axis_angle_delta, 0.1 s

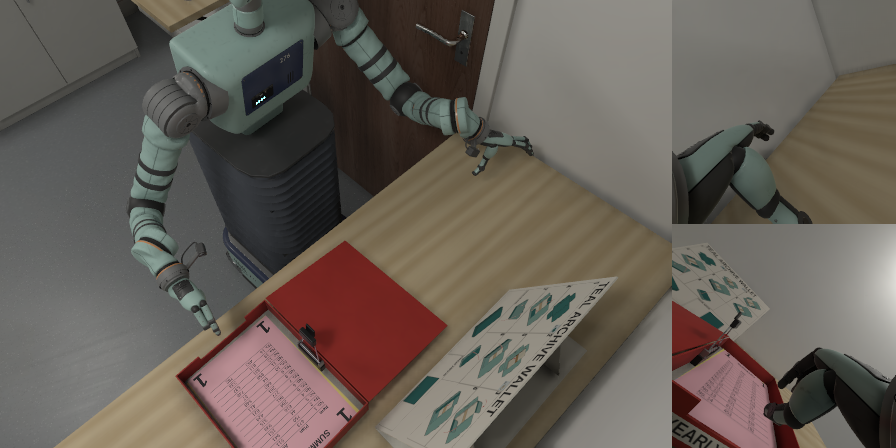R 449 -474 102, 63 -6 -78, 77 -15 63, 13, tips 12 21 104, 13 57 105, 6 37 62. L 616 271 72, 31 -2 -95, -45 -88 -13, 81, tips 12 31 89, 18 -110 89, 4 -111 91. Base. Camera 953 -542 1048, -44 36 -83, 70 71 -7

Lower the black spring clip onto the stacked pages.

right position: -0.3 0.0 0.8; gripper: 1.5; thumb: 0.0 -0.2 0.0; index: 0.0 0.2 0.0; middle: 0.0 0.0 0.0
left position: 0.0 0.0 0.0; thumb: 0.0 0.0 0.0; index: 0.1 0.0 0.1; middle: 0.0 0.0 0.0
base: 0.0 0.0 0.0
